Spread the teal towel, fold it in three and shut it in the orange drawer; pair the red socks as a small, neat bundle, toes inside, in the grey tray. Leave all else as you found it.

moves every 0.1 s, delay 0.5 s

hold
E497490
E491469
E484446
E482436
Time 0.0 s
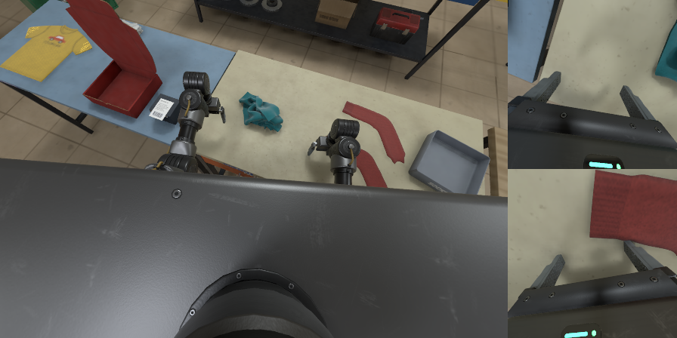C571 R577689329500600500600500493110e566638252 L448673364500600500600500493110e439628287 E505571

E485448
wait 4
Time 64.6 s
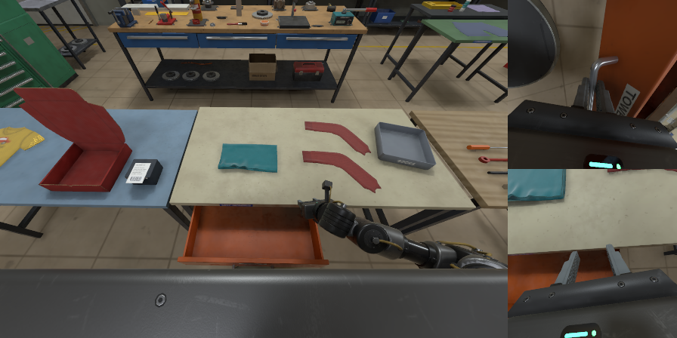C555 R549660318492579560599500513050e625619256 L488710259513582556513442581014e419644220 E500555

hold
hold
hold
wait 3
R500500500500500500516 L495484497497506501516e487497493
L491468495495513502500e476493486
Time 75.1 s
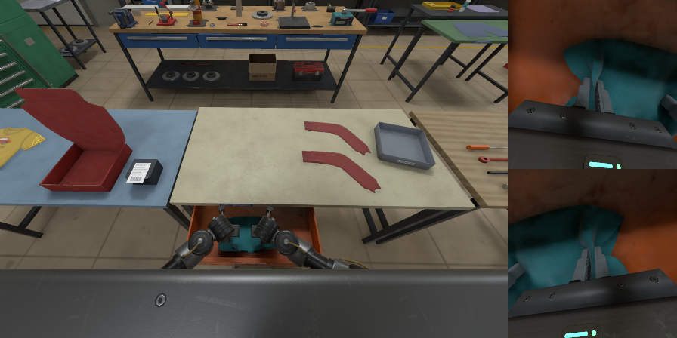C555 R509711301500598521600500500010e573645247 L469711301500598520600500501011e416644235 E500555

R508501501 L492503502
R509500500500500500525 L492501502500500500521
R508500500 L493501501
R507501500500500500517 L493500501501500500519
R507501500 L493500501
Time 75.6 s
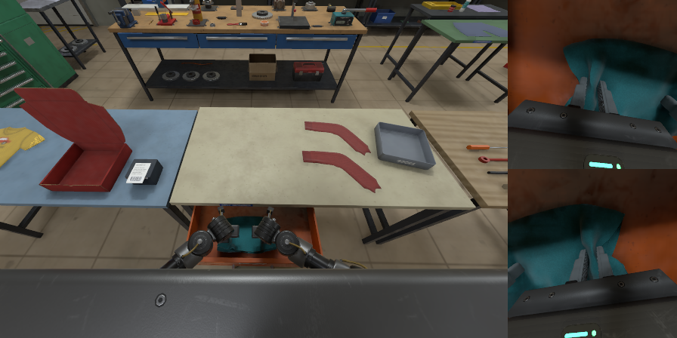C555 R510711300500598520600500500016e573645246 L468712300500598519600500501026e416644234 E500555

R507500500 L493501502
R506500500 L495501502
R504498500 L496498502
R503487501 L497486501
R504473501 L496473502
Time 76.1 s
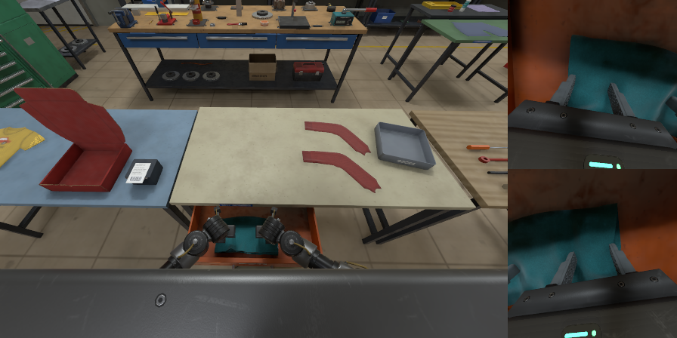C555 R514712300500598520600500500062e575645244 L464712300500598519600500501062e415644232 E500555

R506462501501500500500 L495462503502500500500
R510456503502499500500 L491456505505501500500
R516455507505498500500 L484454508509502500500
R523454511508497500500 L477454512514503500500
R531456512511497500500e534492500 L469457514516503500500
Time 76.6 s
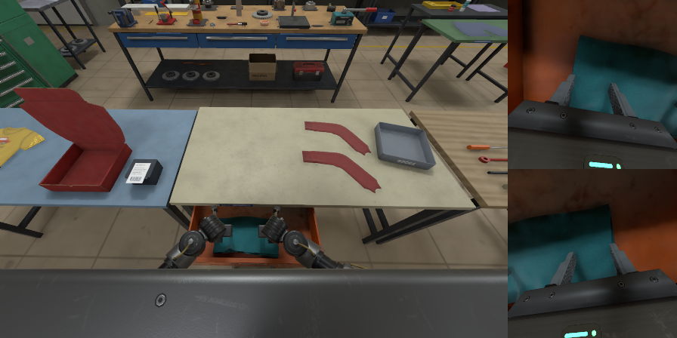C555 R516708300500598520600500500062e577645242 L462708300500598519600500500062e414644229 E500555

R537460512512497500500 L463460514517503500500
R541465509512498500500 L460464511517503499500e436472498
R542469507512499500500 L459468509516504499500e433465498
R528480505508499500500 L472480505510503499500e457474496
R512492503 L488492503e482489498
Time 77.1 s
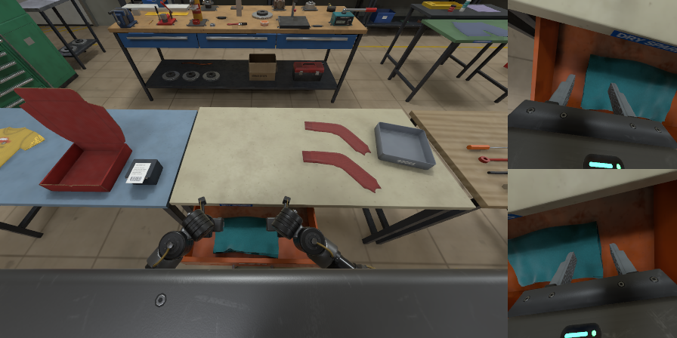C555 R524685304499596529600501503062e584643241 L454686304501594534600500497062e409643224 E500555

L498499502501500500500e497498500
hold
hold
hold
hold
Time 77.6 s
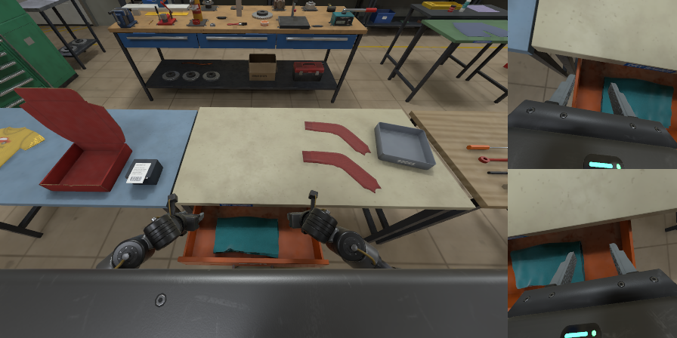C555 R542671308497589545600500506062e605636238 L437671308504584555600500492062e381630222 E500555

hold
L510501480504511498460e496493473
L519502459508522496460e488482452
L521502447510526496460e481473448
L522502446511527495460
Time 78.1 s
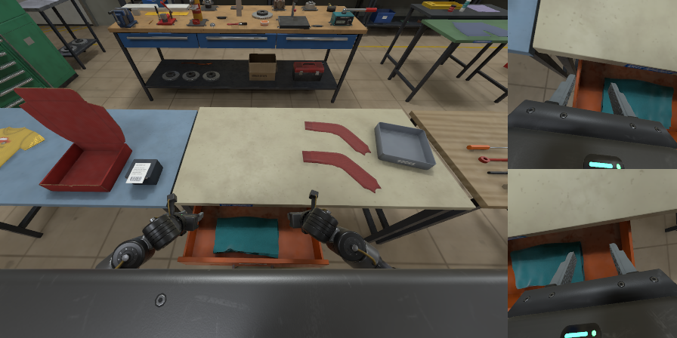C555 R542671308497589545600500506062e605636238 L436671308504583555600500493062e380629222 E500555

L522503448510526495465
L523506449509525495500
L524511453508518496500
L524518457507510497500
L526526464506500497500
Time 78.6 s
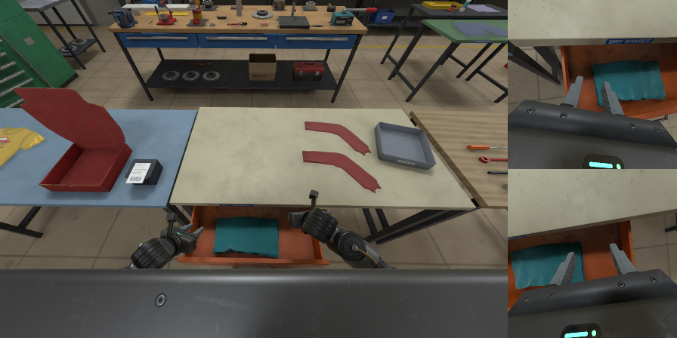C555 R542671308497589545600500506062e605636238 L444672293524577559593498464028e376623208 E500555

L526533470504493498500
L522538480501488499500
L516540490500487500500
L509539504499487501500
L503534516498488501500
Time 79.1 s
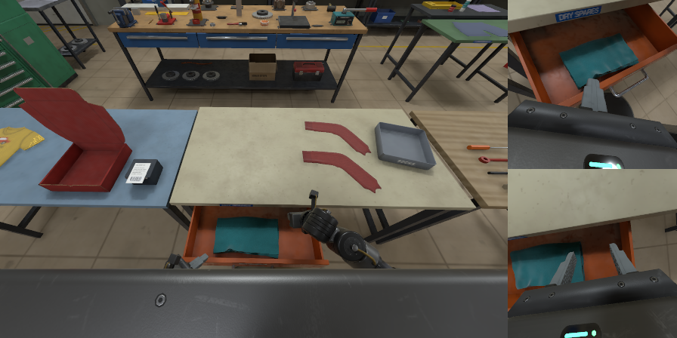C555 R542671308497589545600500506062e605636238 L456678268548566558577500437000e373612191 E500555

L501524531500489500500
L500512542502492499500
L500506553503493499500
L500503557503493499500
L500501557504493499500
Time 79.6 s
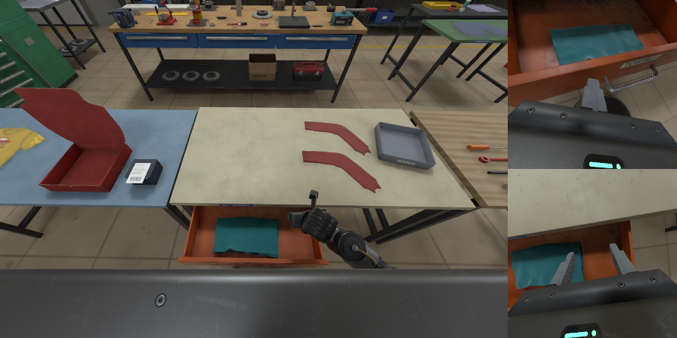C555 R542671308497589545600500506062e605636238 L464697263535564568589500454000e397621178 E500555

L500500556505493498500
L500500555505493498500
L500500554505493499500
L499500551504494499500
L499500545504495499500
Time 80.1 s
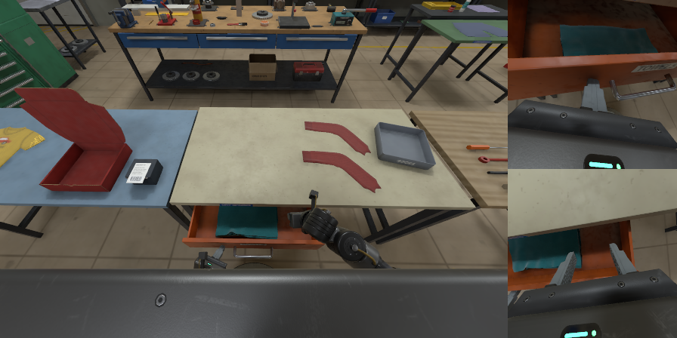C555 R542671308497589545600500506062e605636238 L465702286526560576594500467000e410632188 E500555

L499500535
L499500524501498499500
L499499512
hold
hold
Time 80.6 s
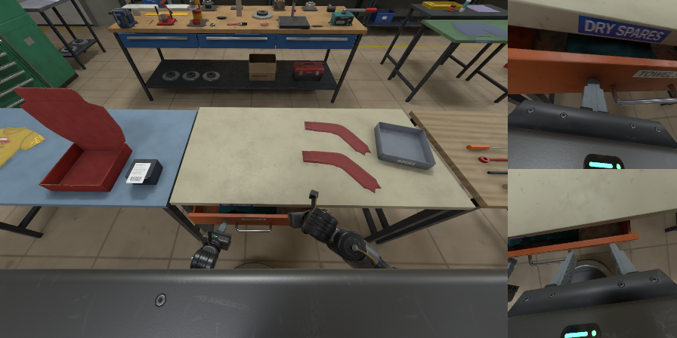C555 R542671308497589545600500506062e605636238 L465702313519553583598500478000e420641204 E500555

L499500501
L499500503
L499500505
L499500507
L499500507
L499500506
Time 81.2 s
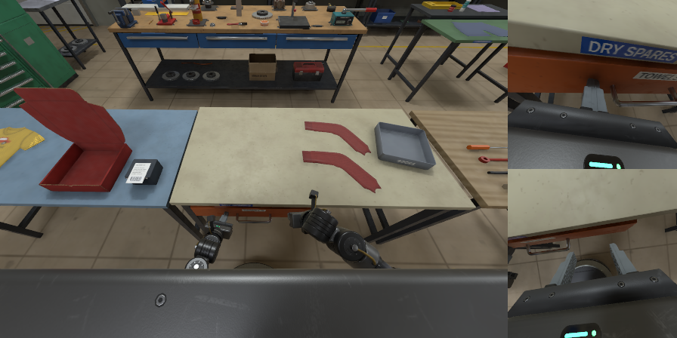C555 R542671308497589545600500506062e605636238 L465702321517551584598499480000e423643212 E500555

L500500505e497501506
L500499505
L500499507
L500499509
L500500501
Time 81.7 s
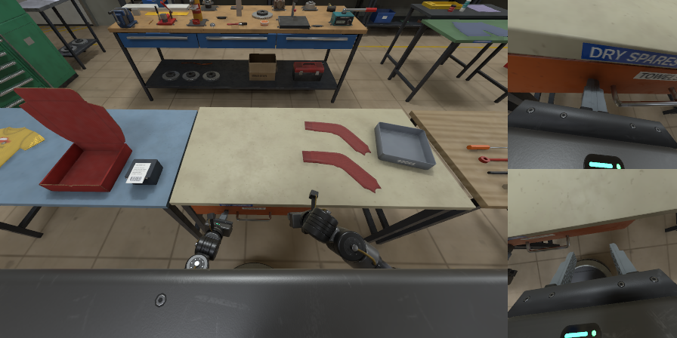C555 R542671308497589545600500506062e605636238 L465702324517551584598500480000e423644214 E500555

hold
hold
hold
hold
hold
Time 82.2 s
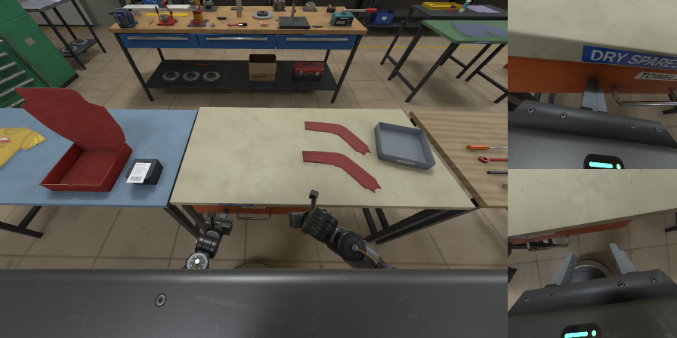C555 R542670308497589545600500506062e605636239 L465702325517552584598500480000e422644217 E500555

hold
Re509495511
Re516490520
Re517488524
Re514489523
Re512489524
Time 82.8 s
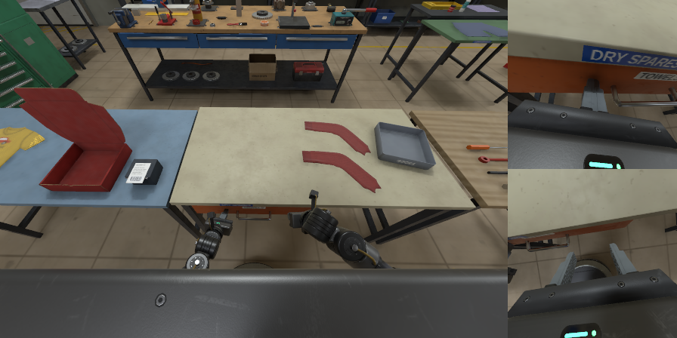C555 R542670308497589545600500506062e605636238 L465702325517551584598500480000e422644216 E500555

Re511489525
R503499502500500500474e508492516 L500497496500500500536
R513495507 L498487480
R522491511502500500500 L493477466500501500500
R526489511505500500500 L483469465500502501500
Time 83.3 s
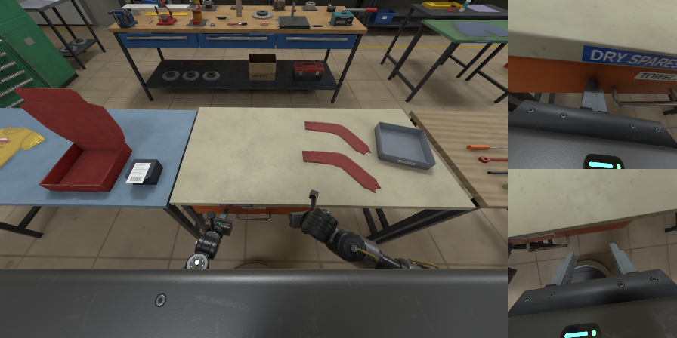C555 R542670308497589545600500506062e611632247 L465702325517551584598500481000e422644215 E500555

R526489512508500500500 L473466472500503501500
R523491513509500500500e511494481 L467466480500503500500
R517491514509499501500e505498487 L467468485500503500500
R504492511508499502500e508491521 L476477491
R503495506505499501500e517477552 L484485495
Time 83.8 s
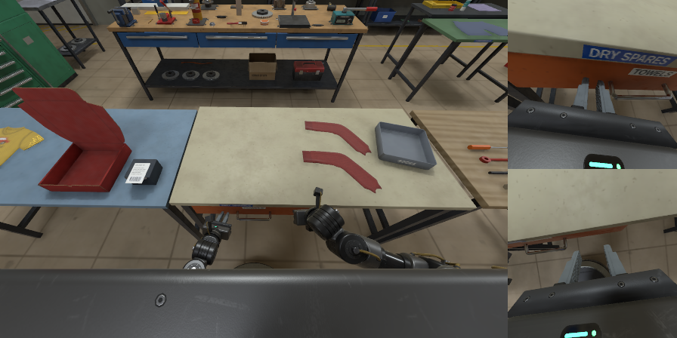C555 R546669310497589546600500506036e614630248 L464697317517552584598500480022e419642207 E500555

R515498506504501498500e524463562 L489489498
R516498507504501498500e527458552 L490489499500501500500
R512497506503500499500e529452540 L489489498
R512499501502500500500e529454526 L486488499499500500500
R516497500503500501500e524465509 L478480504
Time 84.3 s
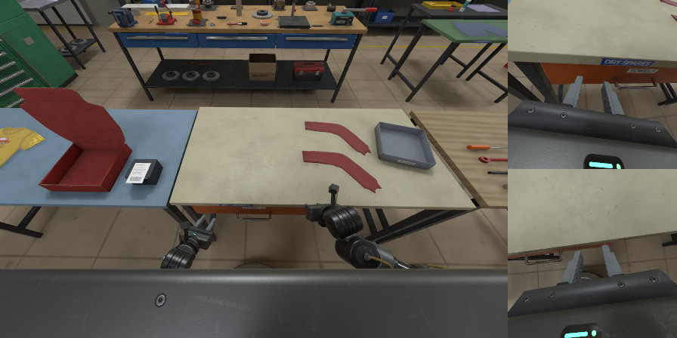C555 R555663316494582558600502508036e619627246 L450681307521552583597500476036e401633197 E500555

R517495503505499501500e518478495 L471473511498499501500
R515493506506498501500 L468472521498498501500
R515493508506498501500 L467472529497497500500
R515494508506498501500 L468474532497496500500
R515494507505498500500 L471475531497496501500
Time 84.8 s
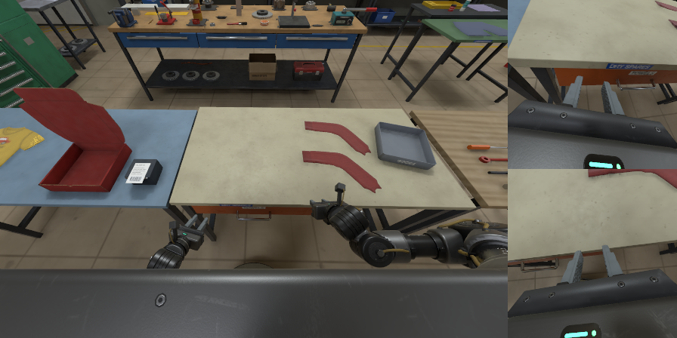C555 R561662319496577563600499507036e632606269 L443675306521552582597500475036e393629196 E500555

R509496504503499500500 L482485519
hold
R500500500
hold
hold
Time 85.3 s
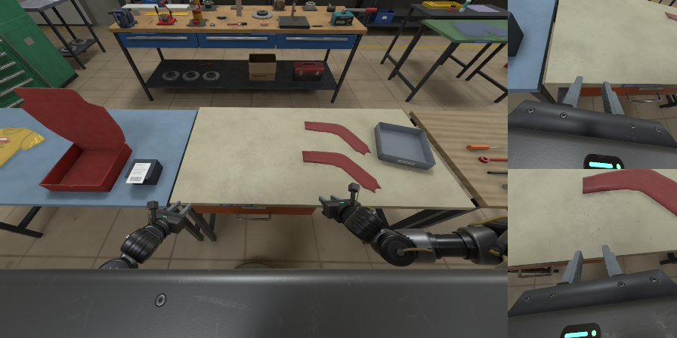C555 R570659322493570571600500509036e640597266 L427662317517556581598500479036e376622208 E500555

hold
hold
hold
hold
B502500496
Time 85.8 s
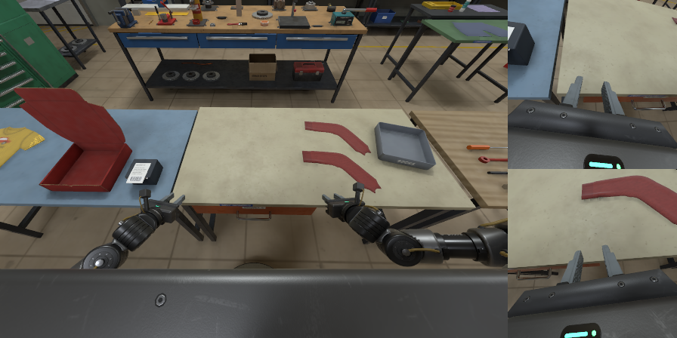C555 R572658324493568573599500510036e642594265 L423658322515557581598500481036e370620214 E500555

B506500486
B512500471
B518499455
R501501501 L502501503 B523499443
B526498434
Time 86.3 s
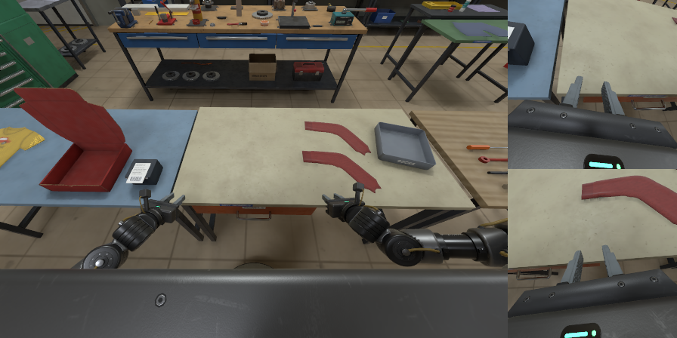C555 R572658324493568573599500510036e642594265 L423658322515557581598500481036e370620214 E500555

R501500500 B529498428
R501500499 B531498424
B531498425
B530498427
B527498433
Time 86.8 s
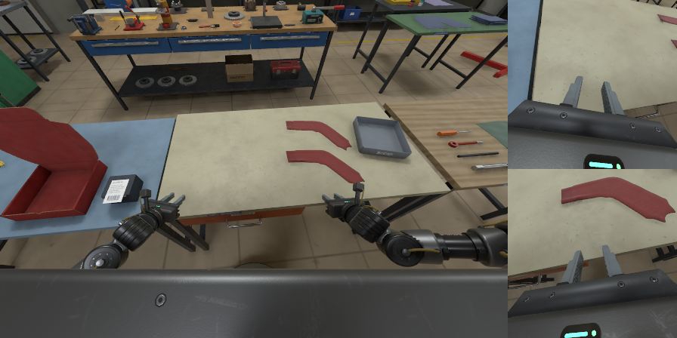C555 R572658323493568573599500510036e641594266 L423658322515557581598500481036e371620210 E500555

B524499443
R500499499 B519499455
B513499469
L499499498 B507500483
R499499499 B507500495
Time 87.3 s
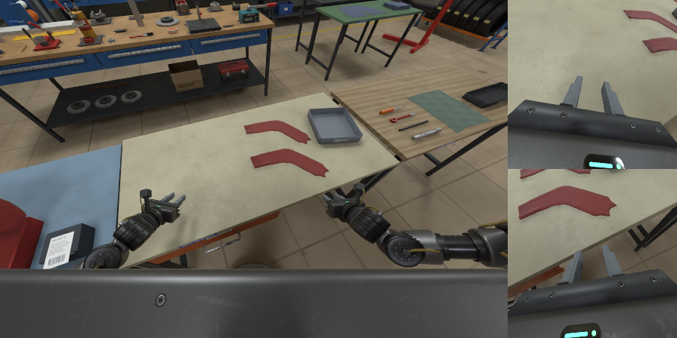C555 R573658323493568573599500510036e641594266 L423658322515557580598500481036e371620209 E500555

R498499500 L498499498 B517500500
B533500500
R500502505 B546500499
B553500499
B551500499
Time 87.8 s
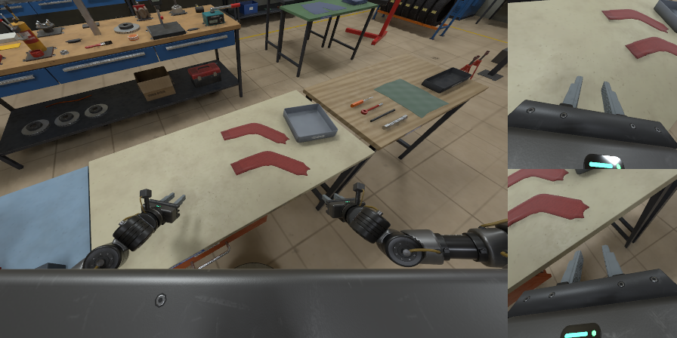C555 R572658323492568572599500510036e642594264 L423658322515558580598500481036e370620213 E500555

B543500499
B529500499
hold
hold
hold
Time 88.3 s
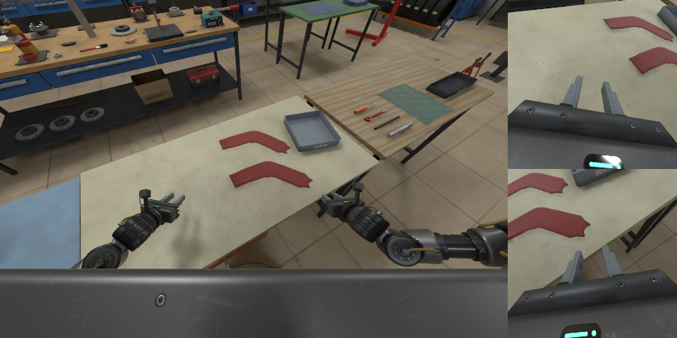C555 R572658323493569572599500510036e642594260 L422658321515558580598500481036e370619209 E500555

hold
hold
R498501505500501500500 L501501505
R491503518500504500500 L509503520497498500500
R483504533500508500500 L517504537495496500500
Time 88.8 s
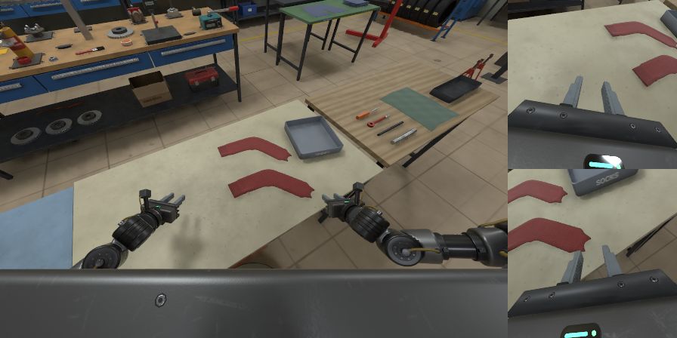C555 R572658324493568573599500510036e642594265 L423658322515557580598500481036e370619214 E500555

R478505544500510500500 L521505548493496501500
R476506547499510500500e473510535 L521506551493496501500
R476506546499510500500e471517525 L521506550493495500500
R478504544500510500500e466530514 L522505547493495500500
R479505540500510500500e460537508 L521504546493496501500
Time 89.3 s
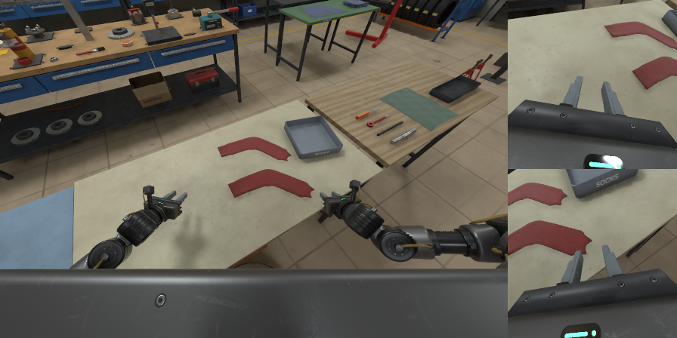C555 R570659329495568573600500507036e640596268 L425658327514559580599500483036e371622218 E500555

R478506541499511500500e454534512 L522504547493496501500
R477506543499510500500e452524519 L522505548493496500500
R477506545500510500500e451516524 L522506549493496500500
R477505544500510500500e451509526 L521506548493495500500
R477505543500510500500e449504527 L522505547493495501500
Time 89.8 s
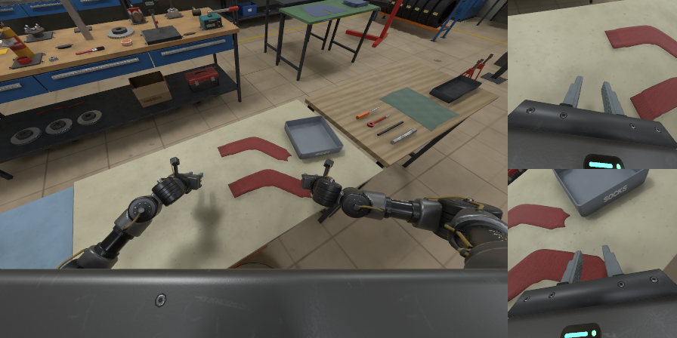C555 R558661352509568573599500488036e625605281 L435661352507568573600499491036e386632246 E500555

R478505542500509500500 L521505545494495501500
R478507540499508500500 L520507544495495501500
R481512536498506501500 L517513538496494500500
R483518530496503502500 L515518532497493500500
R488524524494500503500 L511525525499492500500
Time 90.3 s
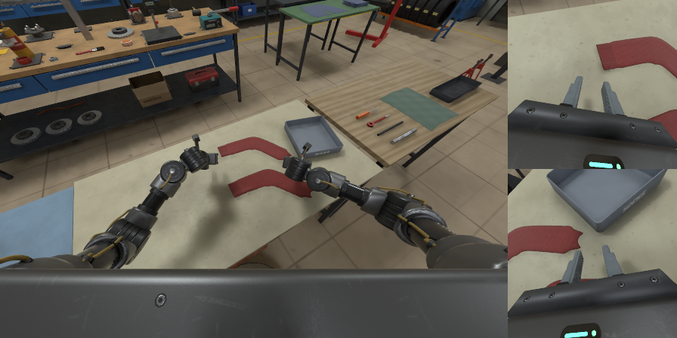C555 R546665374522569569595500469036e600617290 L446664378501577564600499499036e407632273 E500555

R490525519493498503500 L508526520500492500500
R495517511495497502500 L504518510501494500500
R497506504 L501507503
hold
R500499499
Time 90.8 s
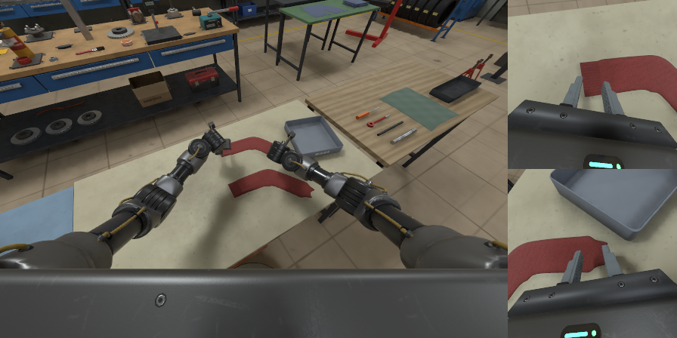C555 R536672392529573562591499459036e574617301 L456671398494582557599501510036e424621295 E500555

hold
hold
hold
R501500500
hold
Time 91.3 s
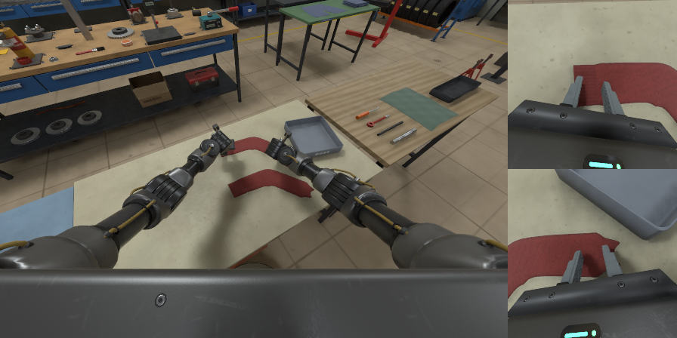C555 R534678396525577558592499461036e564615303 L457677402490581557599500517036e432616301 E500555

hold
hold
R500504499501501500500 L499505500
R500507498501501501500 L498509499
R500506498 L498508499
R500503500501500500490 L500505499500500500488
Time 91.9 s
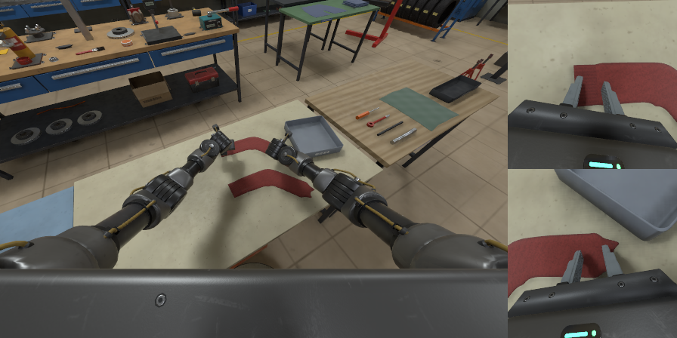C555 R534678396525577559592499461036e564615303 L457677402490581557599500517036e432616301 E500555

R498501501500500500490 L503502500
R496501502500500500490 L505501502500500500490
R494501504500500500490 L505502503500500500490
R494501505500500500490 L506502503500500500490
R494501504500500500490 L506501502500500500490
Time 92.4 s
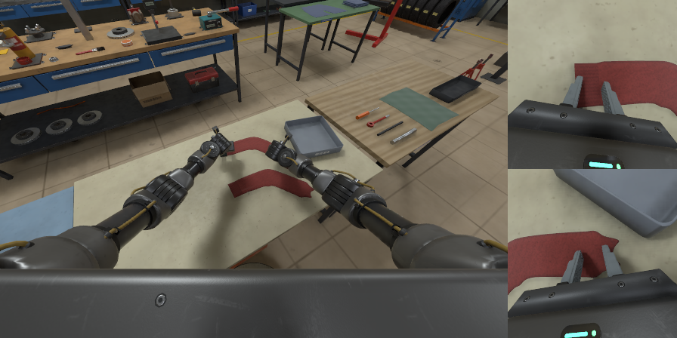C555 R534680396525577559592500460036e564616303 L456680402490581557599500517036e433616301 E500555

R495501503500500500492 L506501502499500500493
R497501502500500500493 L504502502499500500493
L502502502500500500495
R500501501499500500495
hold
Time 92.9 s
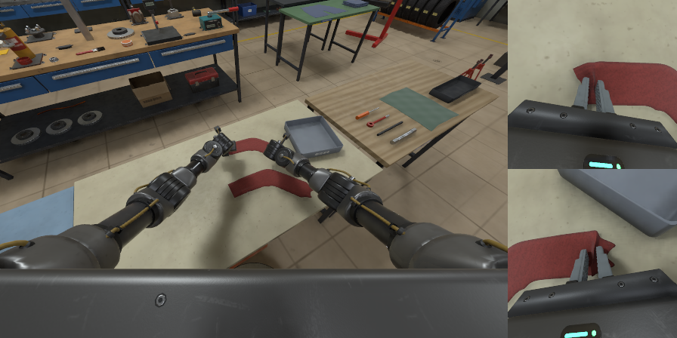C555 R532680398525576559592501460014e561615304 L459680403490581558599500517014e435615302 E500555

hold
hold
R500481504502501499500 L500481503502496500500
R501461507504502498500 L501460506504492501500
R506452502504502498500 L505452501505491501500
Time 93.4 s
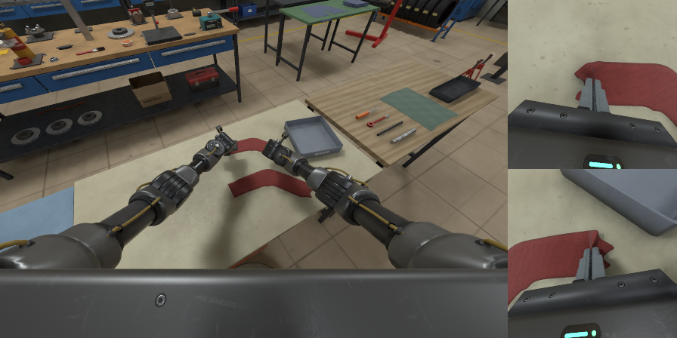C555 R531680398525577559592500460003e559614305 L460680404490581558599500517003e437614303 E500555

R512459490503502499500 L510458489505492501500
R519468477503502499500 L518467473504495501500
R525474467502502499500 L525473462502497501500
R528479461501502499500 L527479455501498501500
R529481459501502499500 L528481453
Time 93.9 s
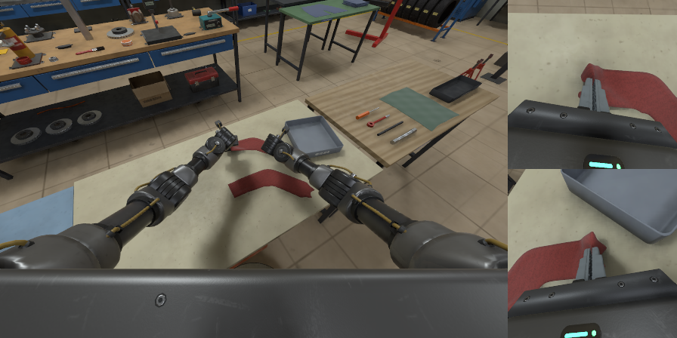C555 R531670399528574561591500459002e561613305 L461670405485579560597500524003e436614302 E500555

R528484459501502499500 L526484453500498501500
R524488459500502499500 L523487455
R517496460499502500500 L516496457499498500500
R510506461497502501500 L509506459498497499500
R505515462496502501500e512511479 L504516461497497499500
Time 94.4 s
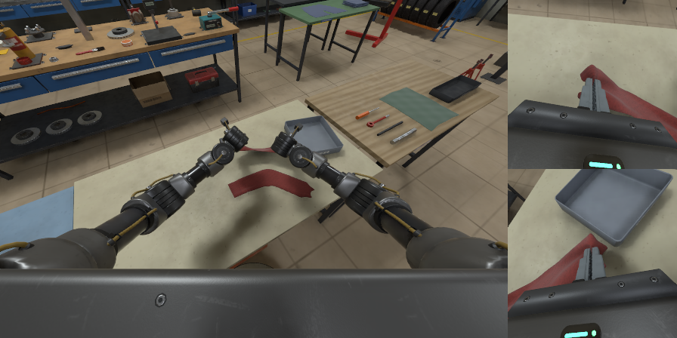C555 R542655385530571563590501456002e581617300 L471654389480576562595500530003e430619298 E500555

R501522464495501502500e508513478 L500522463496497499500
R499528465494501503500e506513478 L499528464495497499500
R499532466494501503500e504513477 L499531467495498499500
R499534470494501503500e503512478 L499534470495499498500
R499534475495500503500e502511480 L499534475496500498500
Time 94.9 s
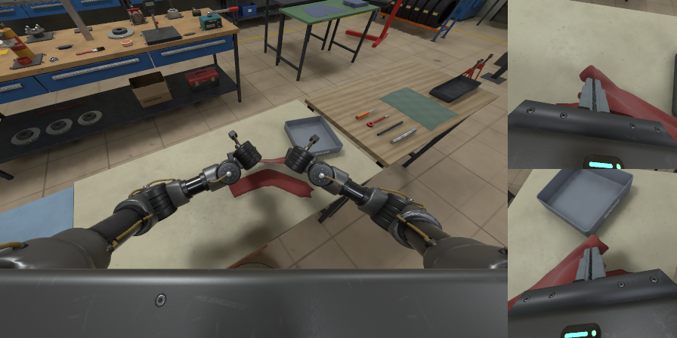C555 R551652365531573561589501454002e598619290 L480652366479576561594500533003e425620297 E500555

R499534481495500503500 L499534481496501499500
R500530488496500502500 L499530488497503499500
R500519494 L500519494
hold
L500501500
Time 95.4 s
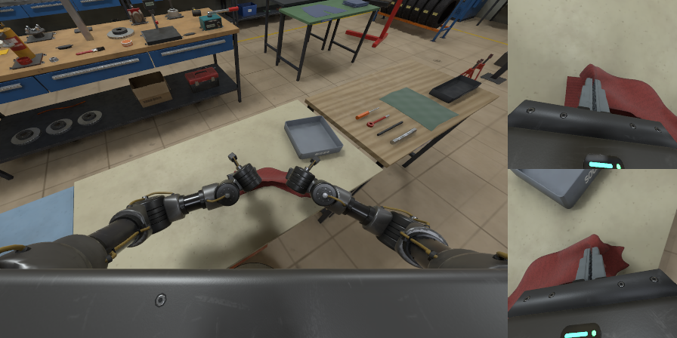C555 R551668348528580553588500452002e601626278 L480667349479582554593500536003e422625290 E500555

R500500500
hold
hold
L500499500
R499499500
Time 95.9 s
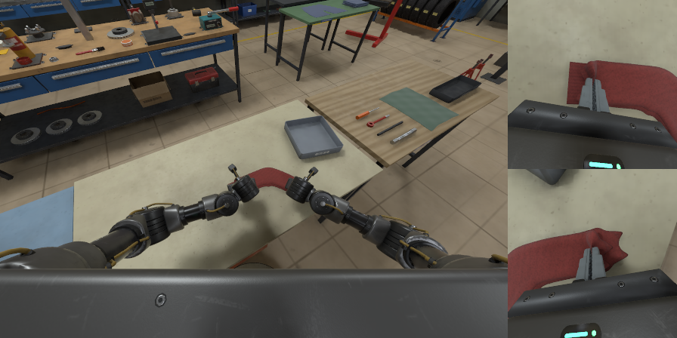C555 R551678344527582550588500453002e601629273 L480677345482583552594500534003e421630283 E500555

L500499500
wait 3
R500505500 L500505500
R501509499500500500514 L499508499500500500514
R502507498500500500509 L497507498500500500509
R504502498500500500521 L495502498500500500515
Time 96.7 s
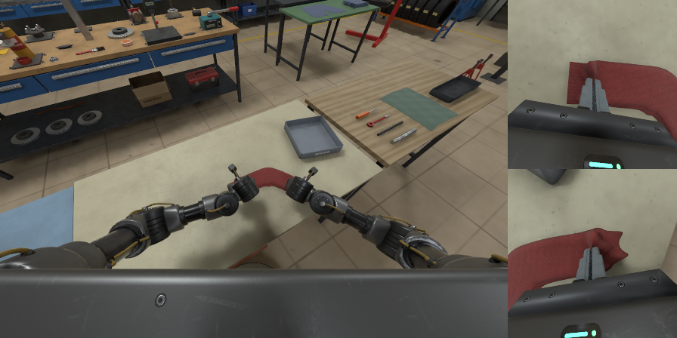C555 R551677344527582550588500453002e601629273 L480677345482583552594500534003e421630283 E500555

R506501497 L494501498
R507501497500500500520 L494501498500500500524
R506501496 L494501497
R506502497 L495501497
R504501498 L496501498
R502500499 L498499499
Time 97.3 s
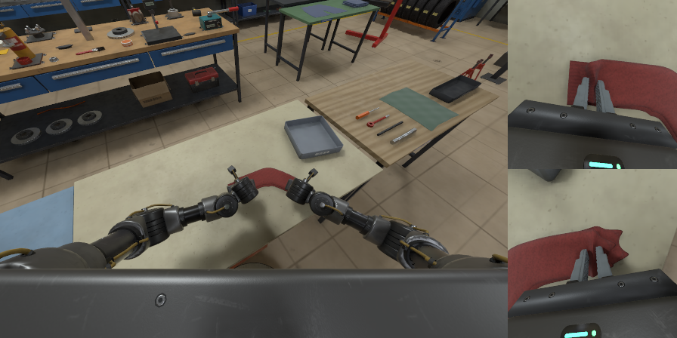C555 R552680343527582550588500453016e601629273 L479679345482583552594500534012e420630283 E500555

R501494499 L499493500
R499486501499500500514 L498484500
R488479507500499500500 L493474498500502501500
R474479513501497500500 L486469494501504501500e477493501
R463484519502491499500 L473474489503508500500
